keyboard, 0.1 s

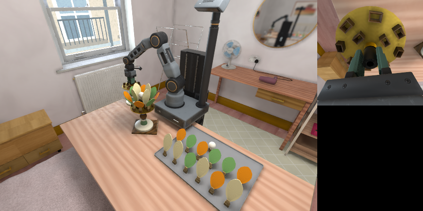R -247 555 1261, 0 100 1, 73 1 -68, 28. Base. Camera 1573, -1 54 84, 100 1 0

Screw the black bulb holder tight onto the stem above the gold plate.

> e12 x28
